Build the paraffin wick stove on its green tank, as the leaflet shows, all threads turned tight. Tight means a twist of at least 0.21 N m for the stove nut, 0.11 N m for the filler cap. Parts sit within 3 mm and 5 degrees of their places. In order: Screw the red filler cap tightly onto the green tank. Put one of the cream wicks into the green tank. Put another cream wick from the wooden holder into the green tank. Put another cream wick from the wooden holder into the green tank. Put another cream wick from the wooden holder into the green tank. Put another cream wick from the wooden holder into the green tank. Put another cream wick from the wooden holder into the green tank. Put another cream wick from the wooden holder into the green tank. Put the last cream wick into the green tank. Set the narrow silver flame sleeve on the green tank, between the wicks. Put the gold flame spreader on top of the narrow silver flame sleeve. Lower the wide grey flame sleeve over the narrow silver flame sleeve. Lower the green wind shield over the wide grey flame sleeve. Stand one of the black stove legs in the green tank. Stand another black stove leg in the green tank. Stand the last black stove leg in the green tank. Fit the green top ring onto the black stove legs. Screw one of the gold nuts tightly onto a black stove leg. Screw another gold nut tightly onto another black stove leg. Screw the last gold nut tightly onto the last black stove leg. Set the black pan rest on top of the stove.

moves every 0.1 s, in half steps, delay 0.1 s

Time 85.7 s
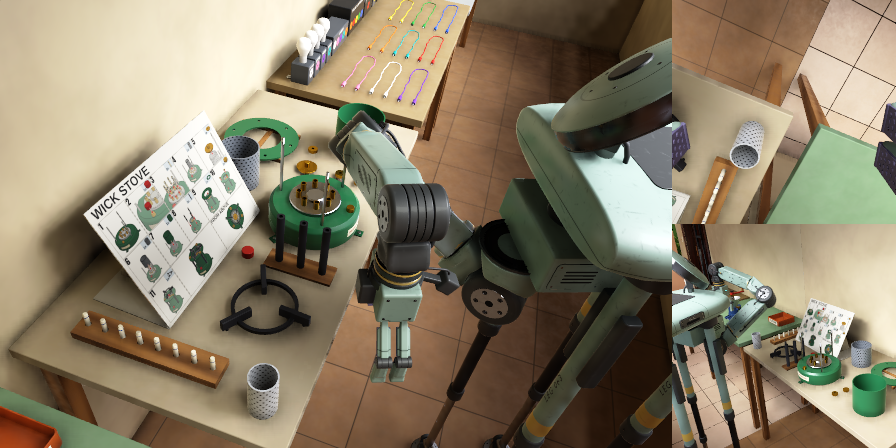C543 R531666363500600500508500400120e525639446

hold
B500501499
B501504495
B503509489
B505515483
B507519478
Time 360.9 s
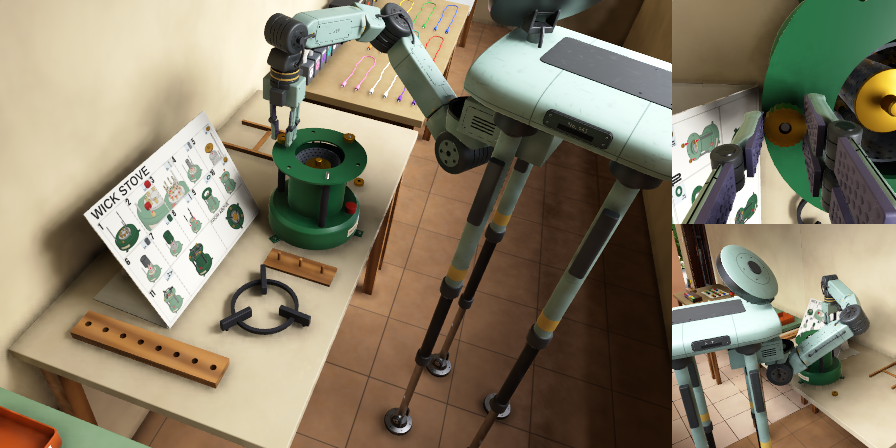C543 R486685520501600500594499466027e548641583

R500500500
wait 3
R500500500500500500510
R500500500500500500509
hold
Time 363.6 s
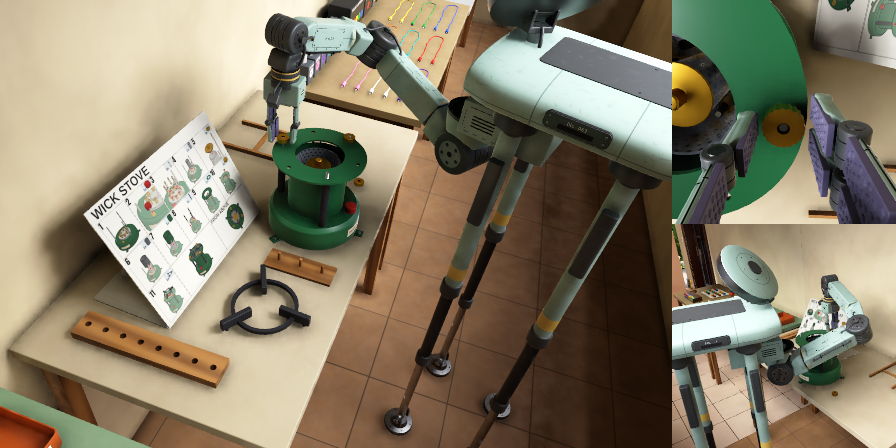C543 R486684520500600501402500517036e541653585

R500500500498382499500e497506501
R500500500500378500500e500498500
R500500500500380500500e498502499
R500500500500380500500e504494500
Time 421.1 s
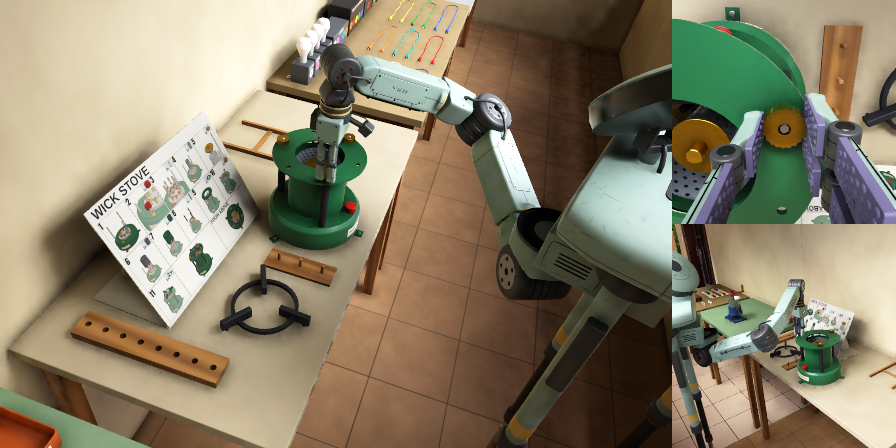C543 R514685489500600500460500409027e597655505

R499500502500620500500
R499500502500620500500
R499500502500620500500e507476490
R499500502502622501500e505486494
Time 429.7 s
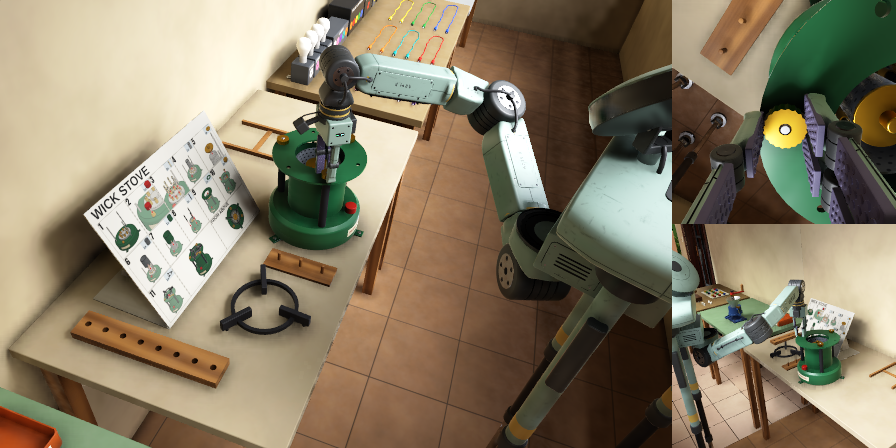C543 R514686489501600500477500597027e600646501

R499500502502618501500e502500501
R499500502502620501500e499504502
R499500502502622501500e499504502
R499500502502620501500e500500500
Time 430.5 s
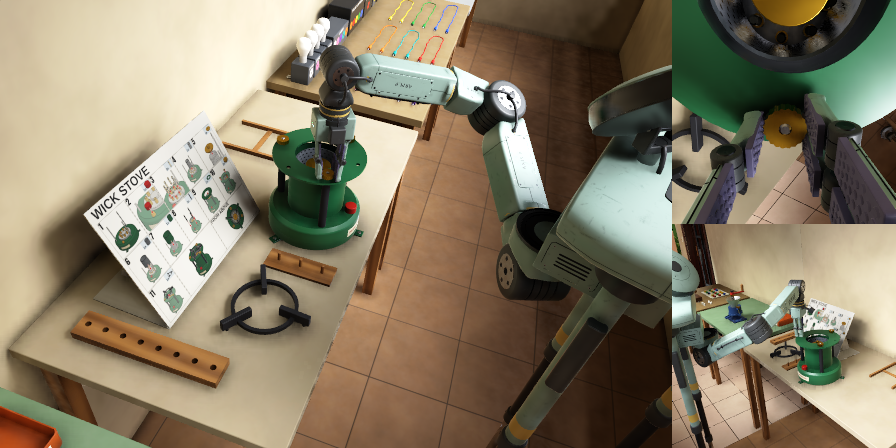C543 R513686489500600500599500512027e600646501

R500500500500620500500e501496498
R500500500500622500500
R500500500502610501500e506482492
R500500500502598501500e501496498
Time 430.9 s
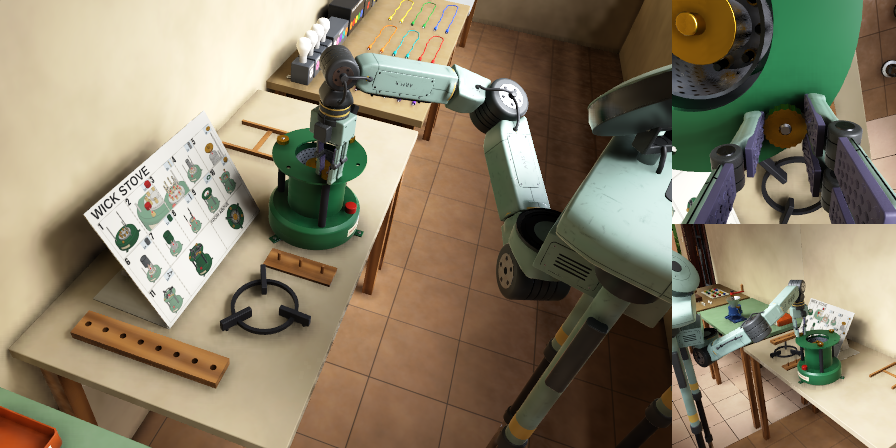C543 R513686489500600500575500434027e601644500

R500500500500568500500
R500500500500532500500
hold
hold
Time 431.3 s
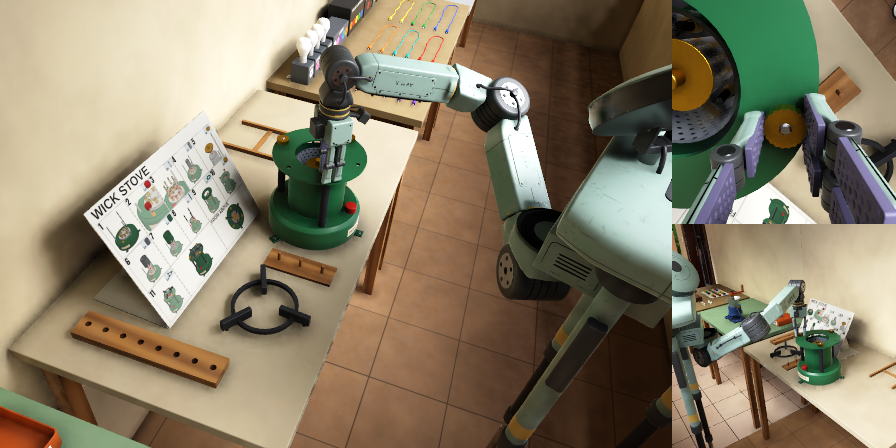C543 R513686489500600500544500410027e601643499

R500500500500500500510
R500500500500500500509
hold
hold
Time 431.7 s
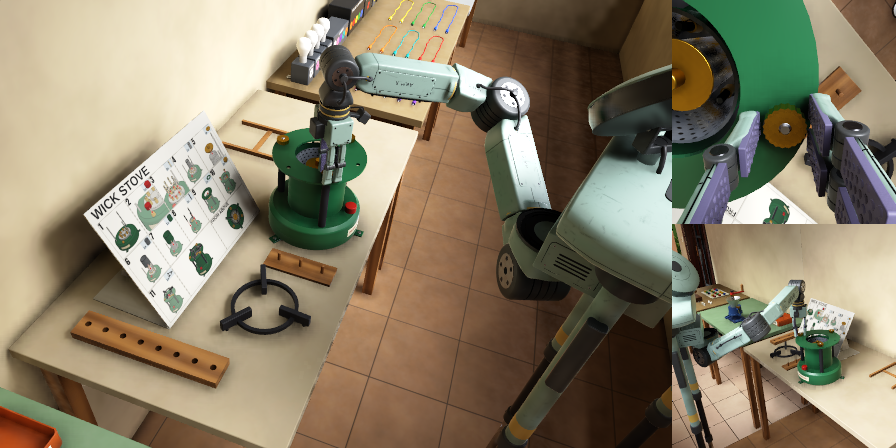C543 R513686489500600500544500410036e601643499

R500500500500490500500
R500500500500450500500
R501500498500410500500e490536517
R501500498500390500500
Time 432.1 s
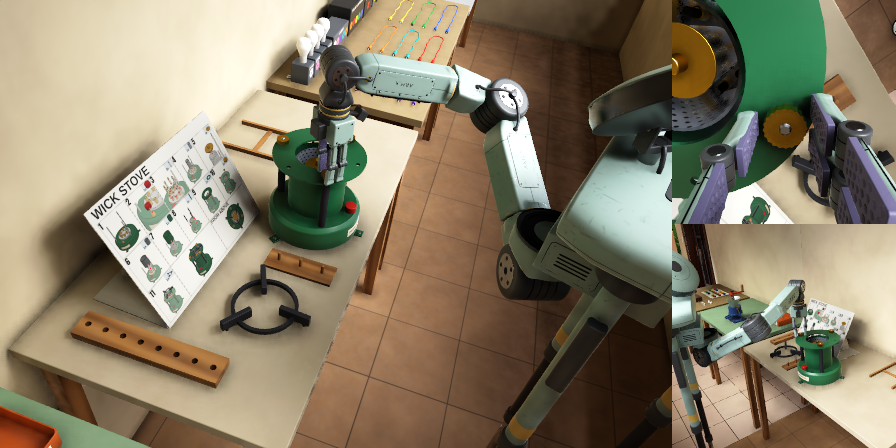C543 R513686489500600500563500422036e601644500

R500502500500386500500
R500500500500384500500
R500500500500386500500
R500500500500386500500e493516506
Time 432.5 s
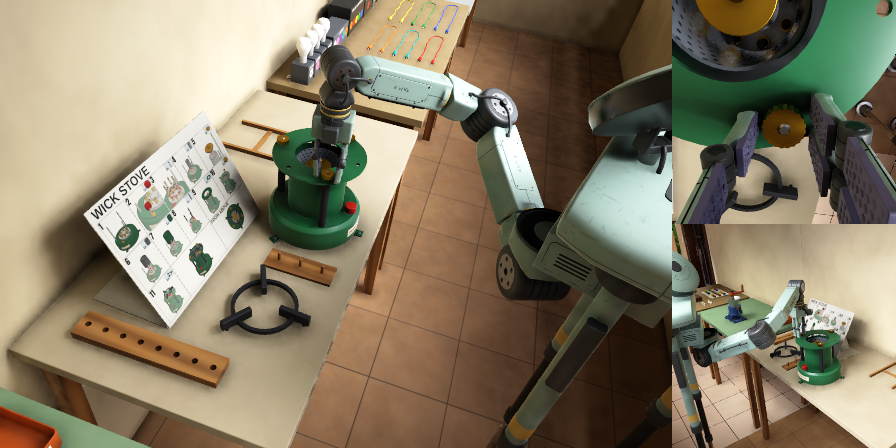C543 R513686489500600500600500492036e598652503

R500500500501386498500e495506502
R500500500501384498500e497502501
R500500500500386500500e500498500
R500500500500384500500
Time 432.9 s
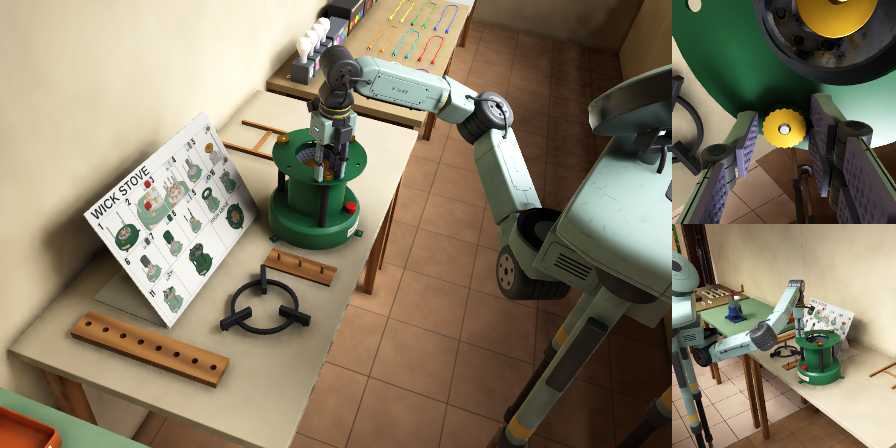C543 R513686489500600500575500567036e597654504

R500500500500386500500e503498499
R500500500500386500500
R502500501500384500500e504492497
R500500500500386500500e501496498
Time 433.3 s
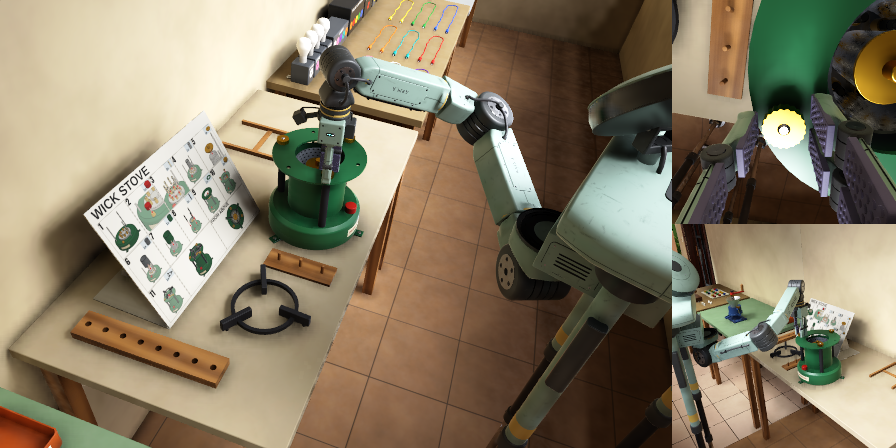C543 R513686489500600500503500600036e597655504

R500500500501388498500e501496498
R498500499500386500500e498498499
R500500500500392500500
R502500501500414500500e497502501
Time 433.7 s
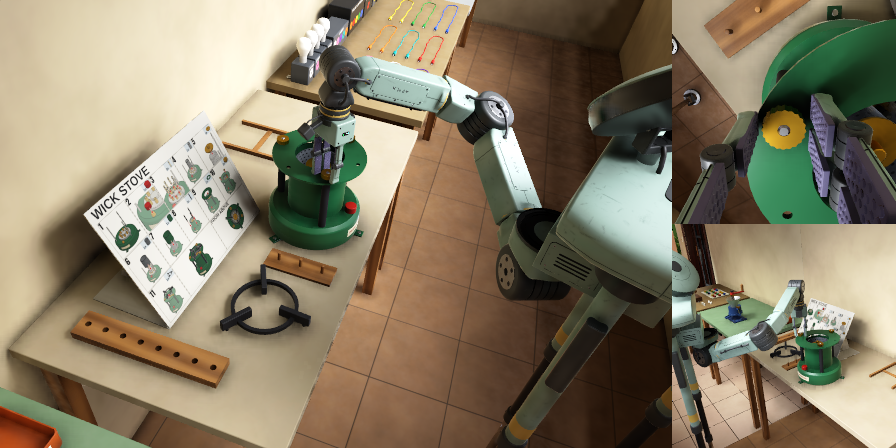C543 R513686489500600500425500566036e597655504

R500500500500442500464e504486495
R500500500500472500500
hold
hold
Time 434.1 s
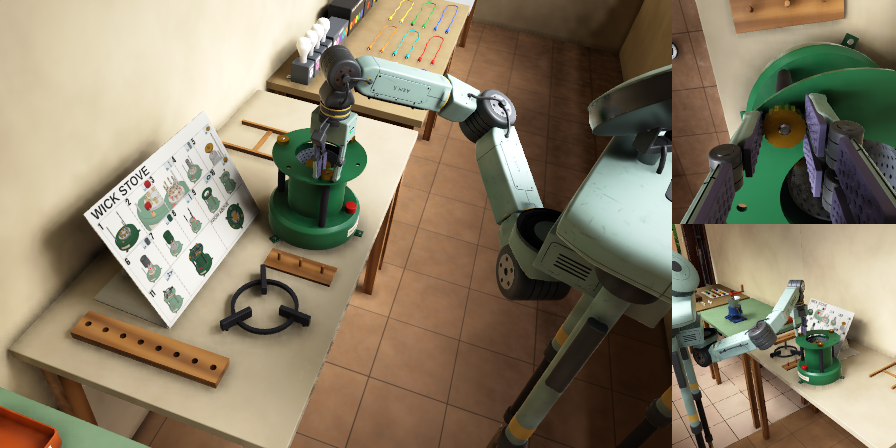C543 R514686489500600500410500543028e598653504

hold
hold
R499500502500510500500
R499500502500548500500
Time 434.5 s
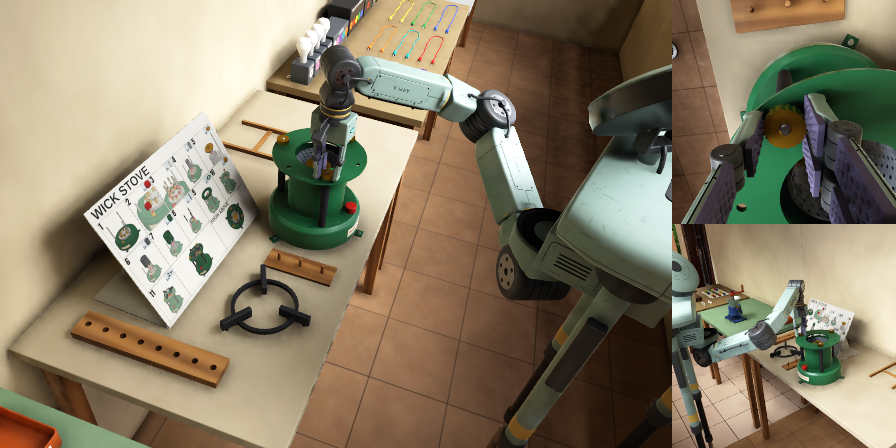C543 R514686489500600500410500544027e598653504

R499502502500586500500
R499502502500608500500
R499502502500610500500
R499502502500612500500e507476490
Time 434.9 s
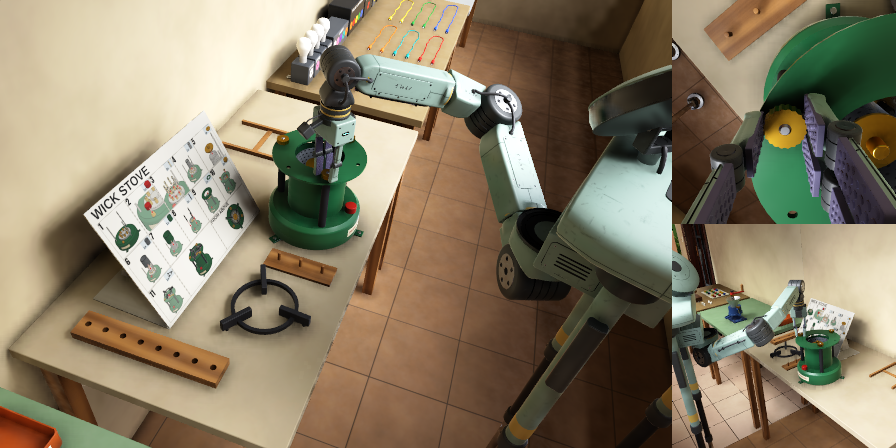C543 R513686489500600500450500587027e600649502

R499502502500610500500e503486493
R500502500500612500500e500500500
R500502500500610500500e500500500
R500502500500610500500e499504502
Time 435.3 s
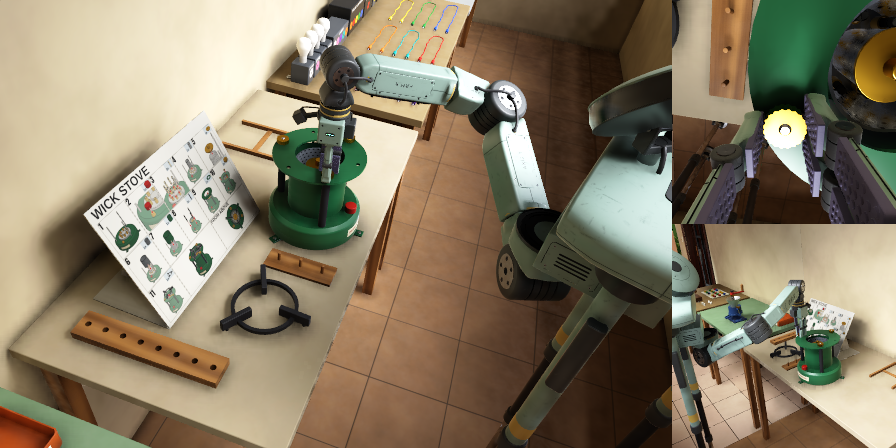C543 R513686489500600500526500597027e601645501

R500502500500610500500e500500500
R500502500500610500500e499504502
R500502500500612500500e500498500
R500502500500612500500e499504502
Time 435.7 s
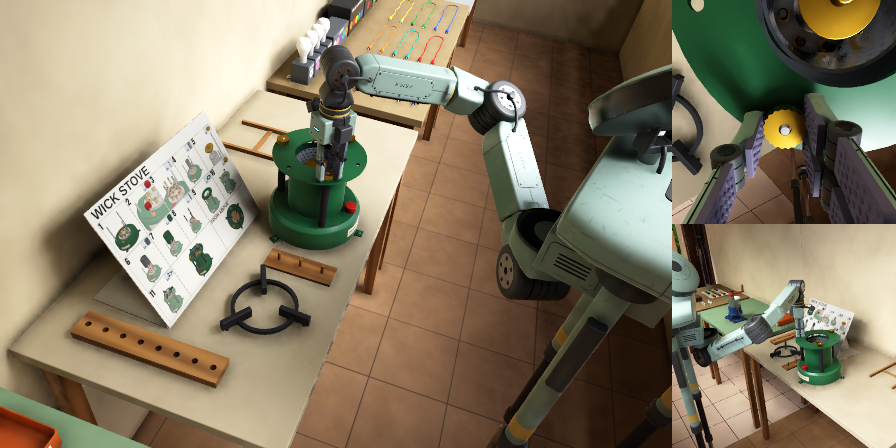C543 R513686489500600500586500551027e600646501

R501502498500608500500e500502500
R499500497500586500500
R499500497500564500500
R499500497499542502500e503496499
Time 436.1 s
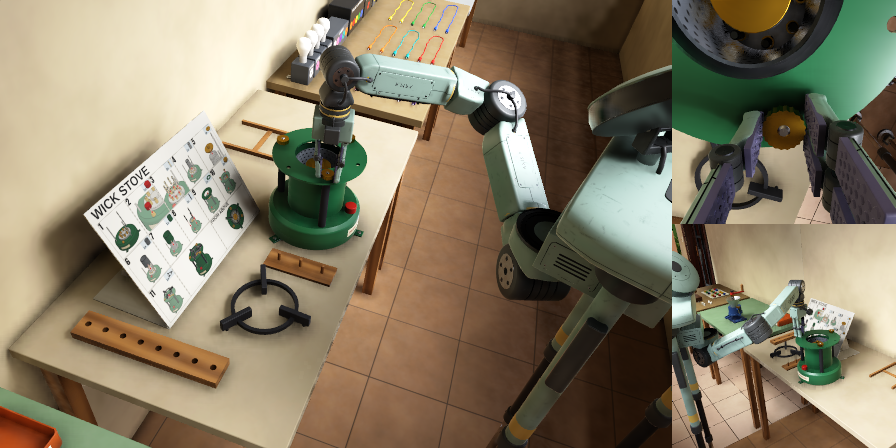C543 R513686489500600501599500489028e600645501

R500500500499528502500e499510506
R500500500500518500500e496516509
R500500500500512500500
hold
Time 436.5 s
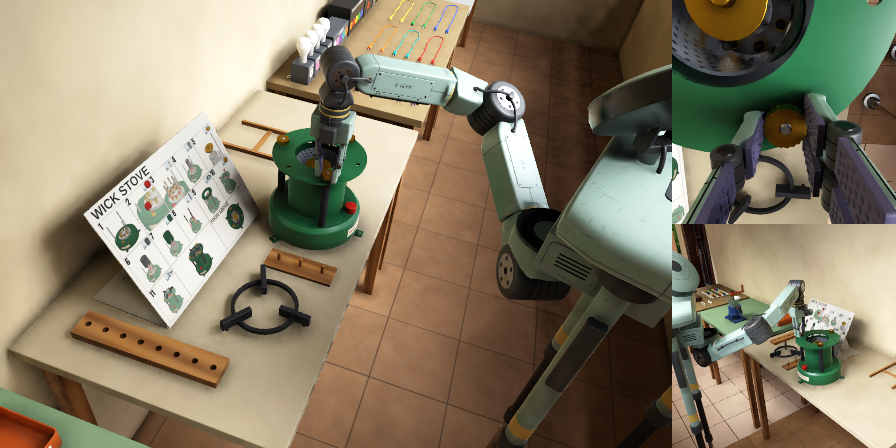C543 R513686489500600501596500471027e600646501

hold
R500500500500518500500
R500500500500534500500e502496496
R500500500500534500500
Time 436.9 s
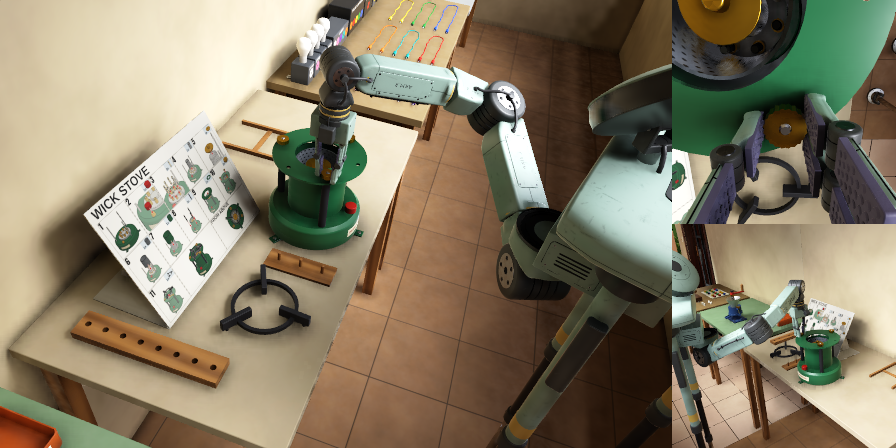C543 R513686489500600501593500463027e600646501

R500500500500526500500
R501500498500518500500
R499500497500512500500
R499500497500506500500
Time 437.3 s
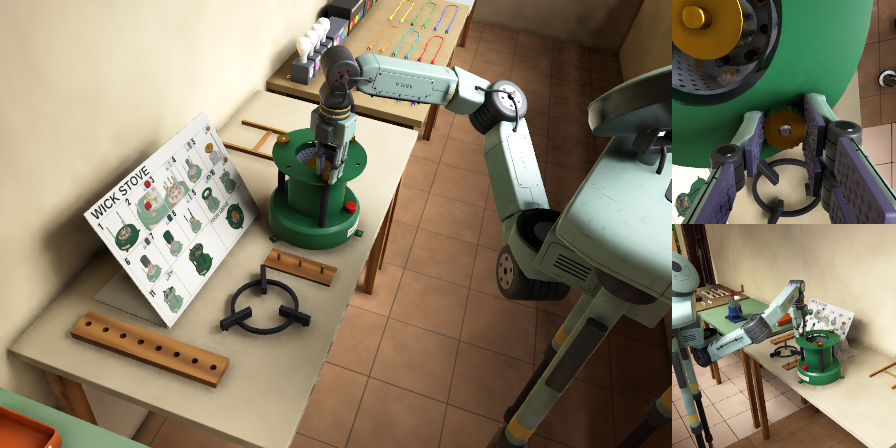C543 R513686489500600501586500448027e601645501

hold
hold
R499500497500518500500
R499500497499534502500
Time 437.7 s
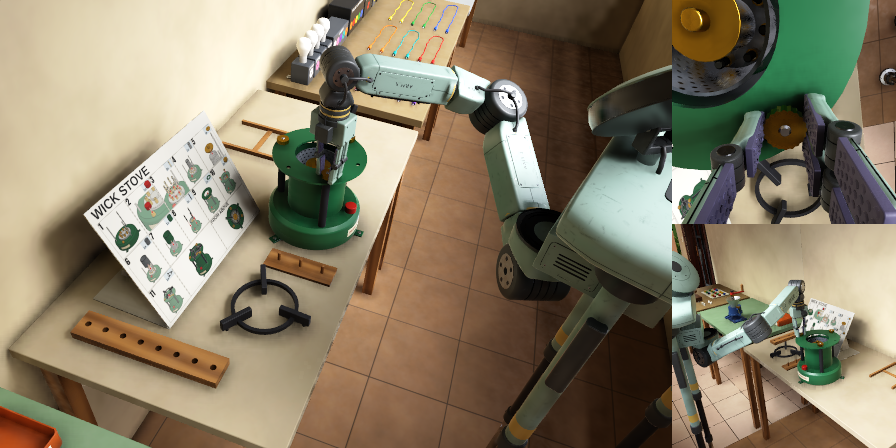C543 R513686489500600501585500447027e601645500

R499500497499534502500
R497500496497526501500
R496500498498518499500
R496500498500514500500
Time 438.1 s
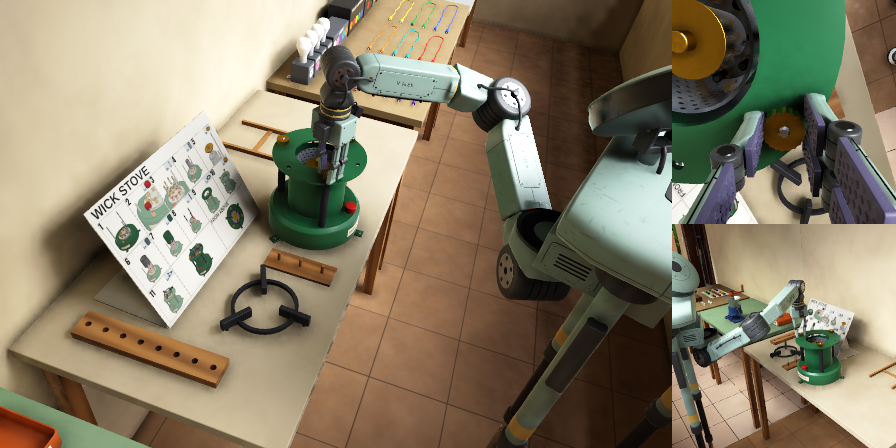C543 R514686489500600501573500431027e602643499

hold
R496500498499506502500
R496500498499504502500
hold
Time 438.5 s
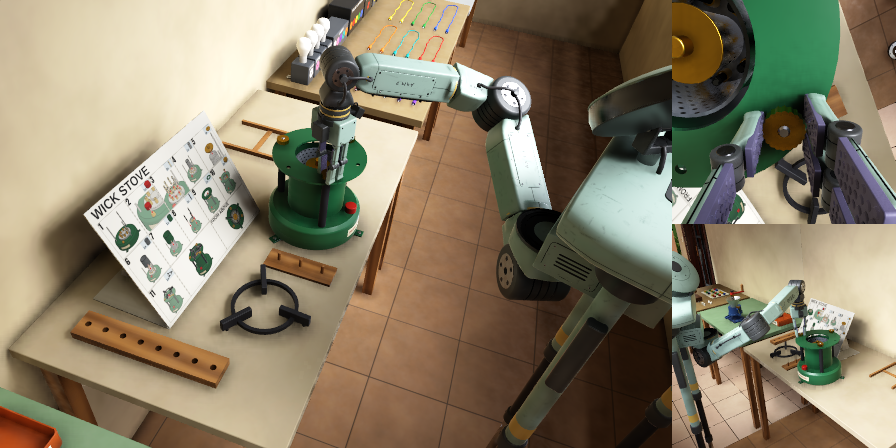C543 R514686489501600501570500428027e601642499

R500500500500500500500
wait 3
R498500499500500500510
R498500499500500500509
R500500500
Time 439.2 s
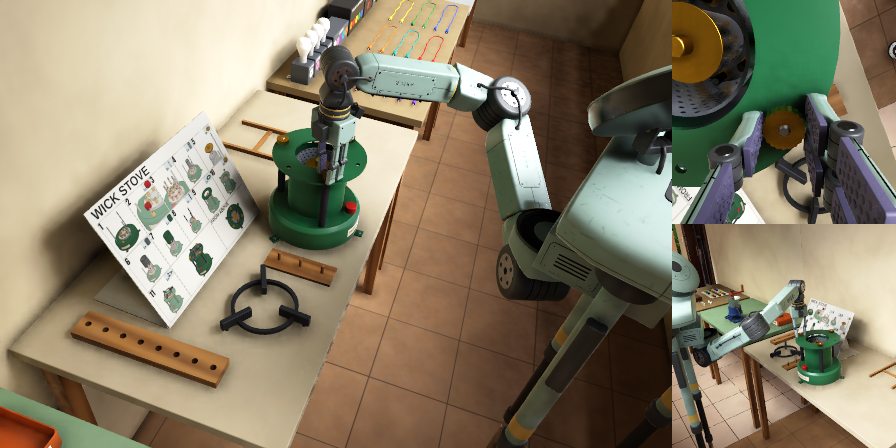C543 R513686489501600501570500428032e601642499

hold
hold
hold
R498486499499502502500e496510505
R494470493499500502492e486516507
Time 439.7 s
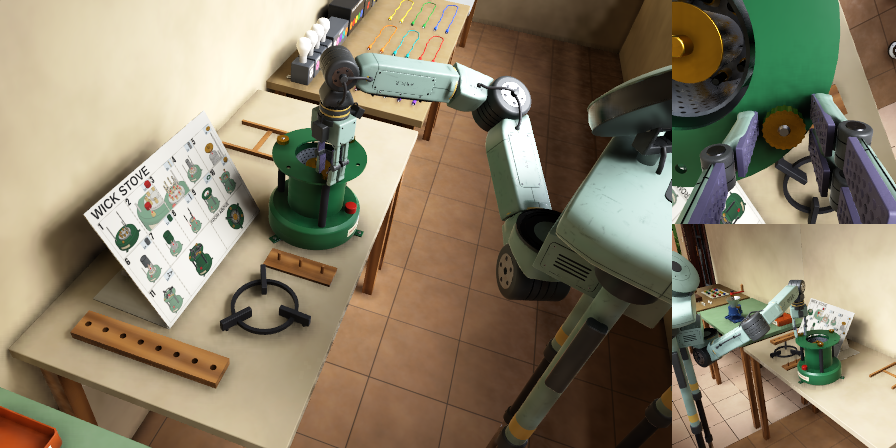C543 R514686489501600501570500428036e601642499

R479462474500484500500e465508499
R463464451500468500500e448496488
R451498435500458500500e439504489
R446534428500454500500e436520494
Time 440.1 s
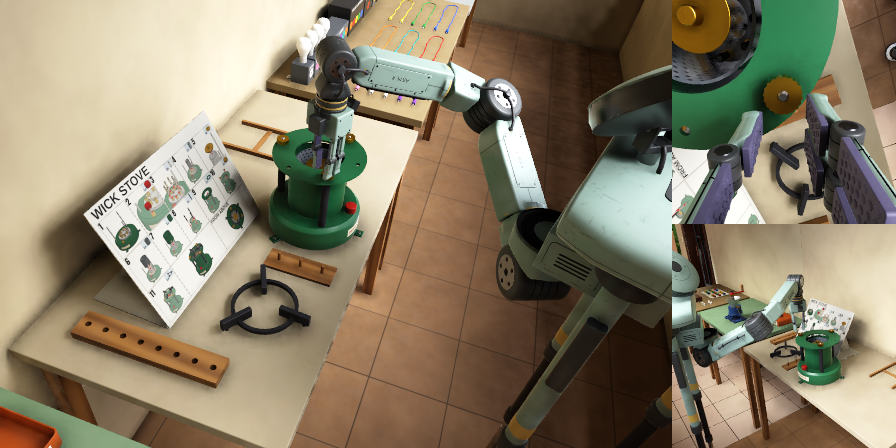C543 R510679484500600500577500436028e595643499

R447566430500454500500
R450574434500456500500
R454578438500458500500
R452578437500460500500
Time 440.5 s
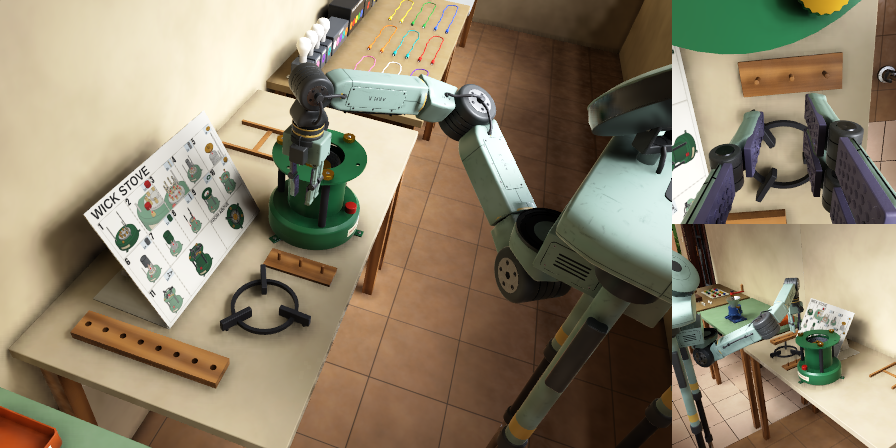C543 R499690470500600500593500463028e583649498

R452580437500460500500
R454576438499460502500
R456574439499460502500
R458570444499462502500
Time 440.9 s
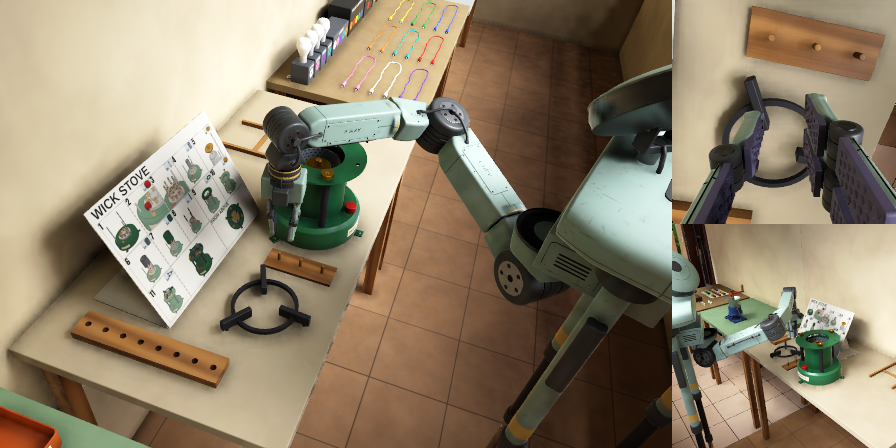C543 R489706457501600500600499491028e570657495

R467554458499472502500
R478534472499482502500
R491516487
hold
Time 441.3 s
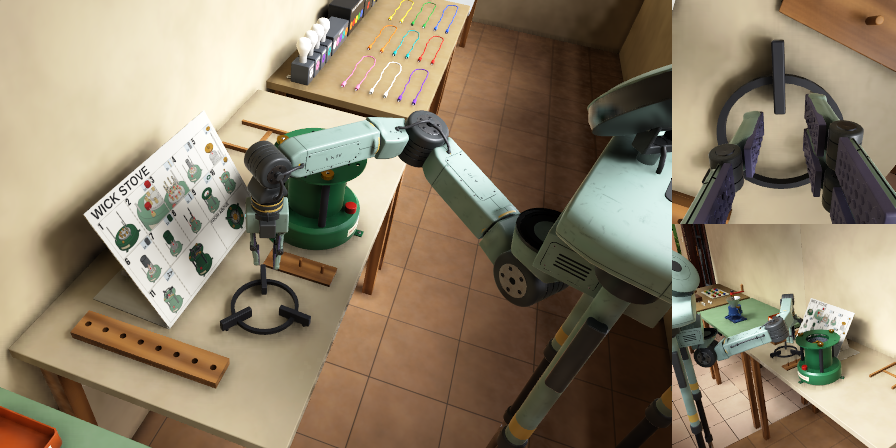C543 R483717448500600500599500512028e561663492

R499500502500500500500
hold
R500500500
R500502500
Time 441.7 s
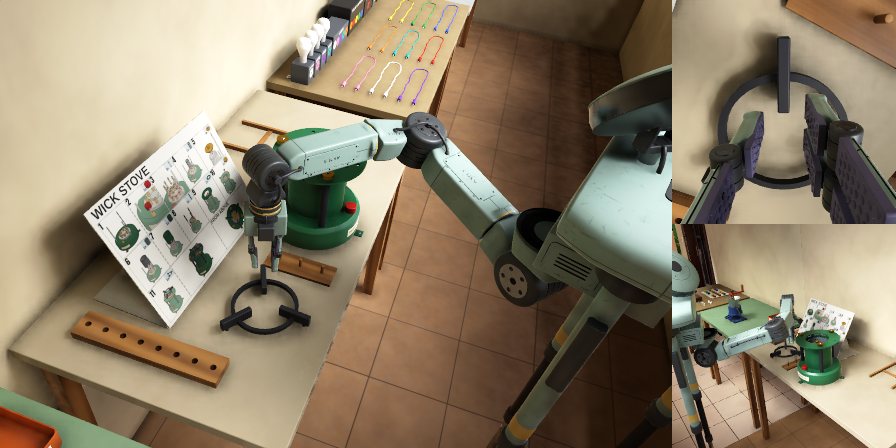C543 R482718448500600500599500513028e561663491

R500510500
R500524500
R500542500500498500500e497526505
R498556499e498536508
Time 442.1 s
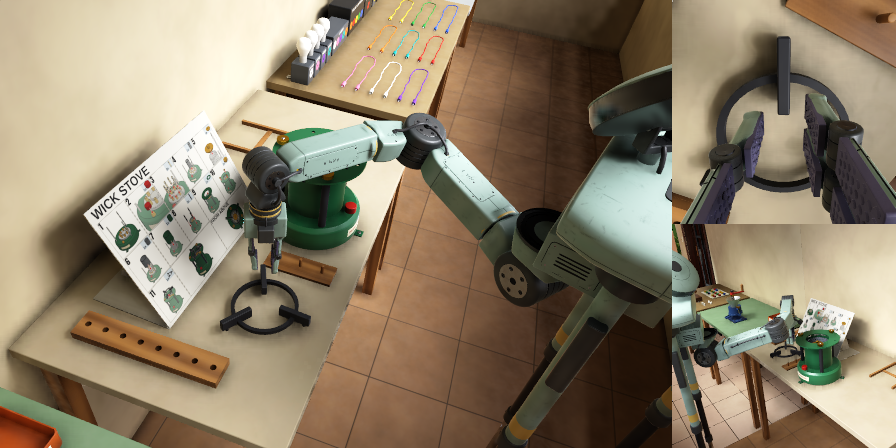C543 R482720448500600500599500513028e561664492

R498562499
R498556499500498500500
R500540500
R500524500
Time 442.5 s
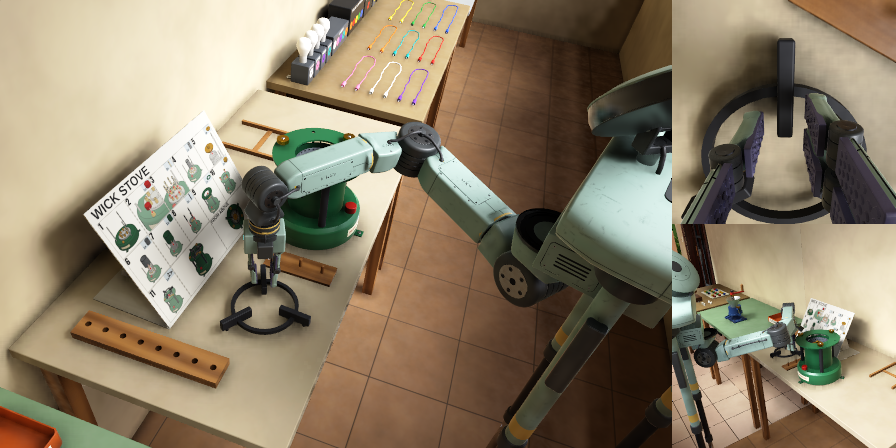C543 R482732448500600500599500514028e560671493

hold
R500504500
hold
hold
R500498500500500500472
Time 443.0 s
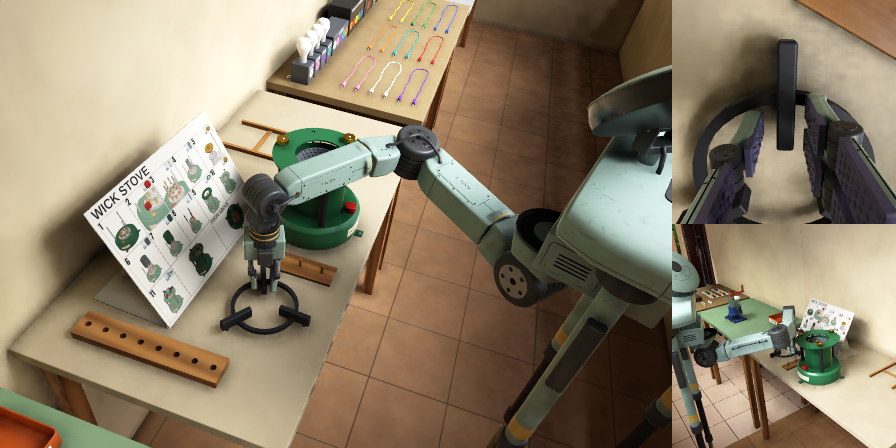C543 R482735448500600500599500515028e560673493

hold
hold
hold
hold
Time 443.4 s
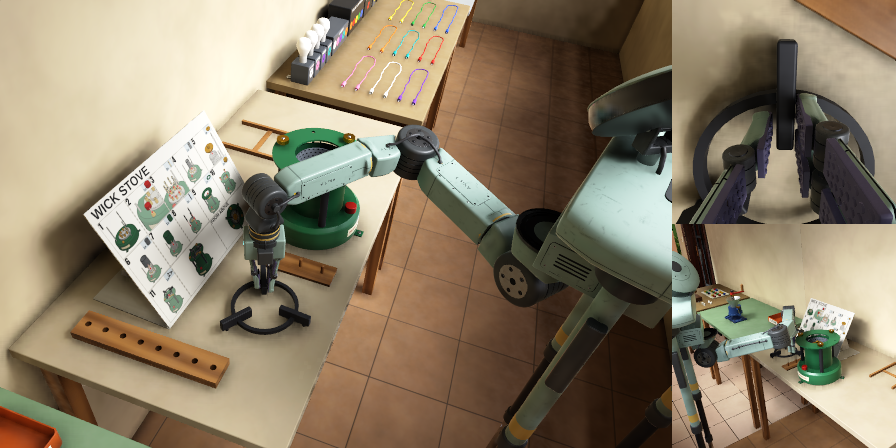C543 R482735448500600500599500515012e560672493

hold
hold
hold
hold
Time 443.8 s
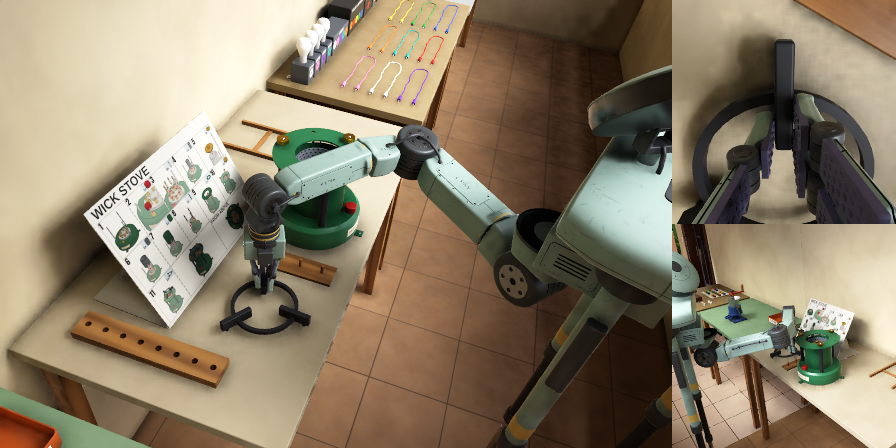C543 R482735448500600500599500515012e560672493

hold
R502486501
R503466504
R504434515
R508410530
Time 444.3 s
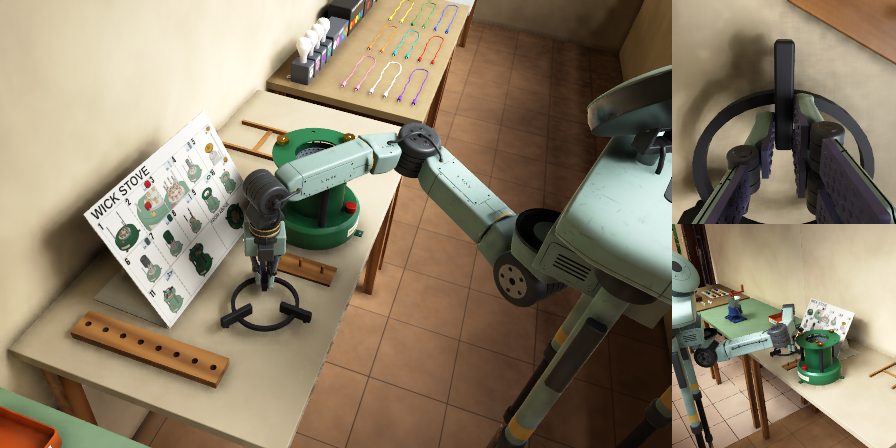C543 R482731448500600501599500515012e560671493

R513400542
R517396548
R516398550
R515398552
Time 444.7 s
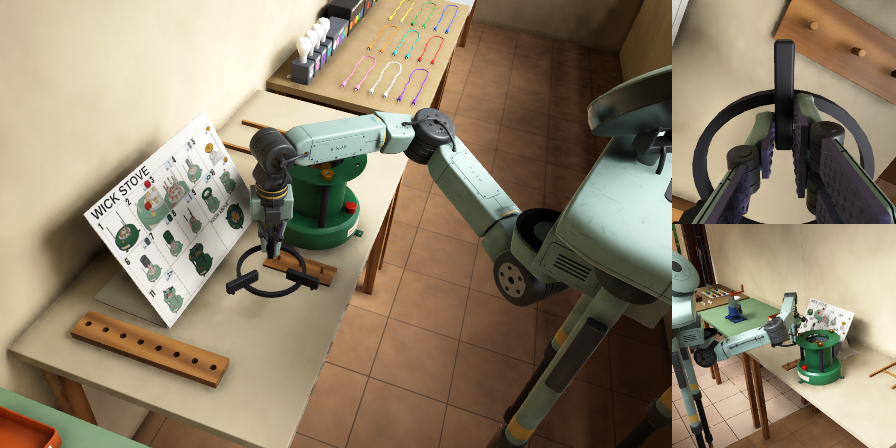C543 R485708458500600500599500515012e567660494

R516402550
R516398550500498500500
R516400550
R516404550
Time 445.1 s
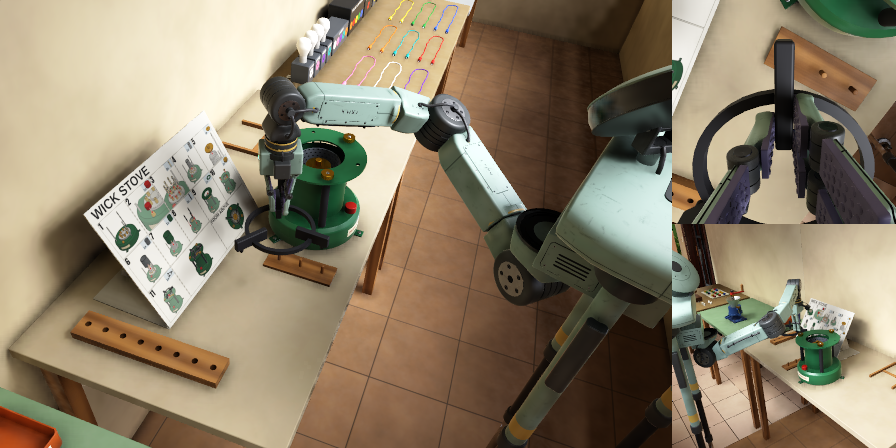C543 R488690467500600500599500516012e571653494

R521416563e519476498
R525430578
R530458594500498500500
R532480600
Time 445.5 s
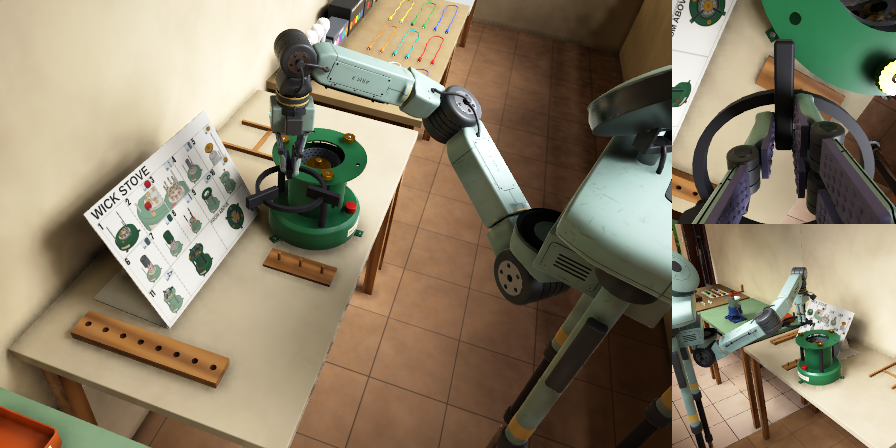C543 R493674481500600500599500516012e575647493

R534494605
R533498607498500499500
R534500605498498499500
R533500607
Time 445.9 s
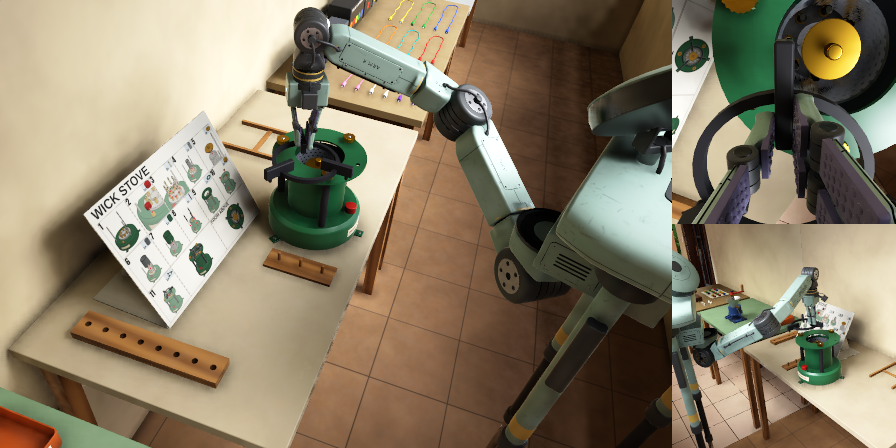C543 R499673503500600500598500518012e582647496

R533502602
R529508592
R522520566
R510526531
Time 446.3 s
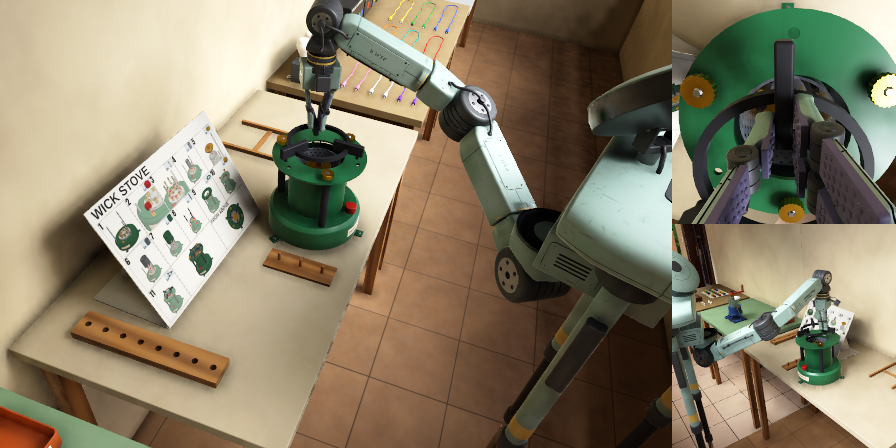C543 R506675523500600500598500518012e585649499

R501520507500498500500
R500506500
hold
hold
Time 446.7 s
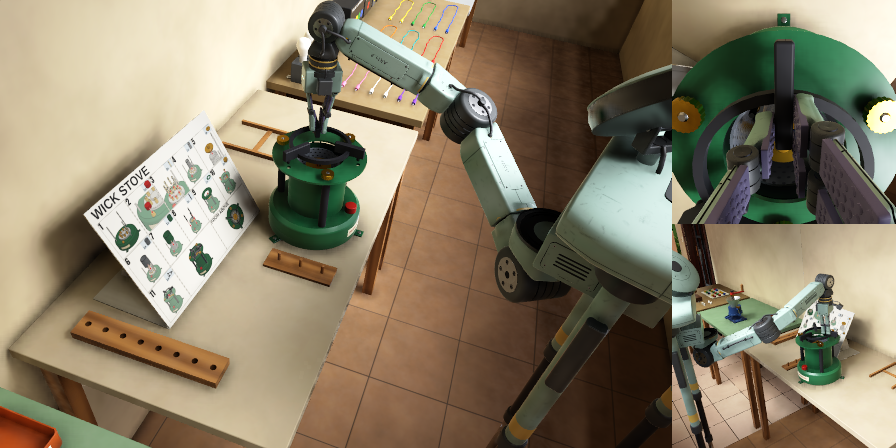C543 R506678525500600500598500519012e586651500

hold
hold
hold
R501496498
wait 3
R501500498
R503502499
R503506499
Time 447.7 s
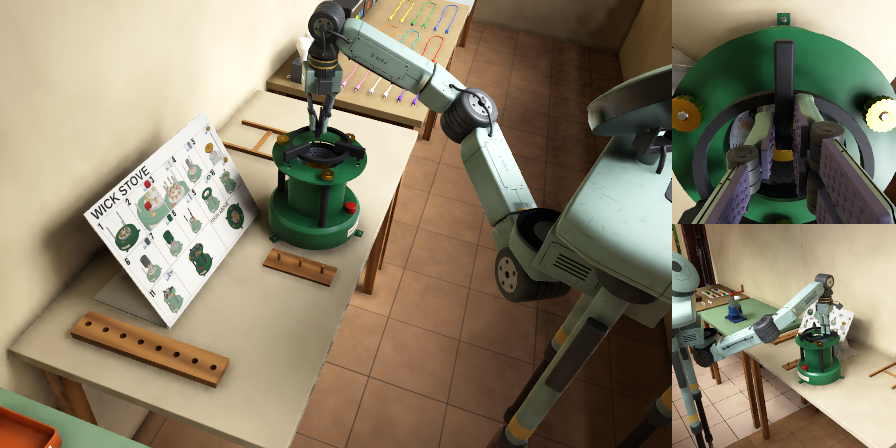C543 R507678525500600500598500519012e586651500

R500508500
R500510500498500499500
R500510500
R500510500
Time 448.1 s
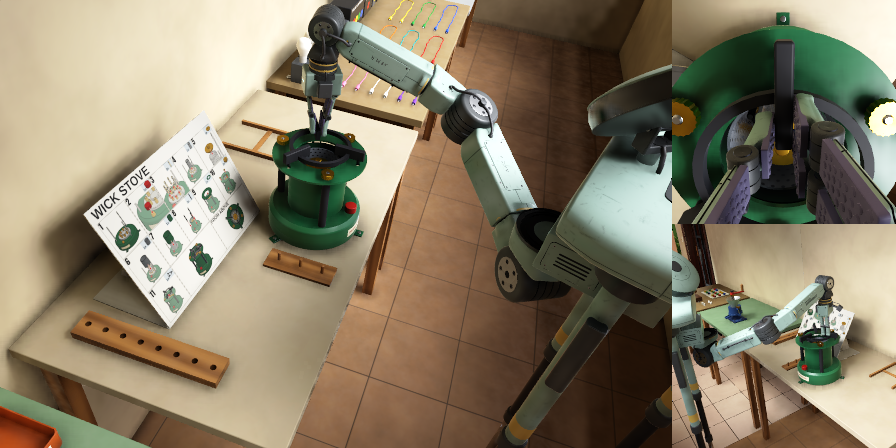C543 R507680525500600500598500519012e587652501

R500510500
R501510498
R501508498
R501506498
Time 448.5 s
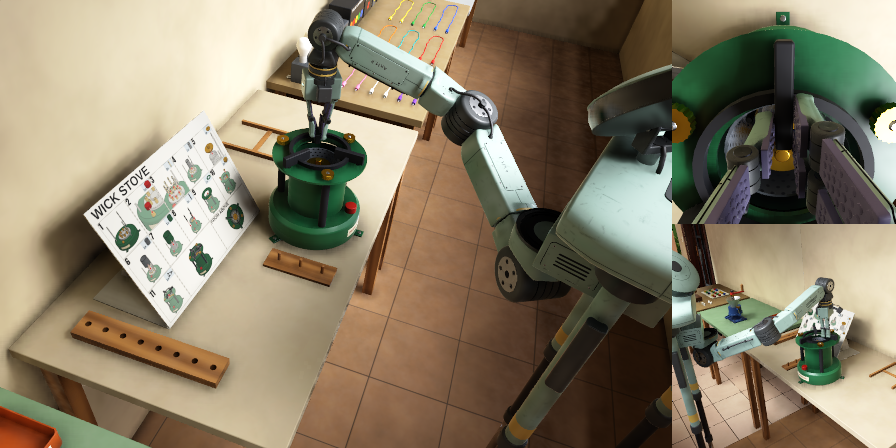C543 R507683525500600500598500519012e588653501

hold
hold
R500502500500500500510
R500502500500500500509
hold
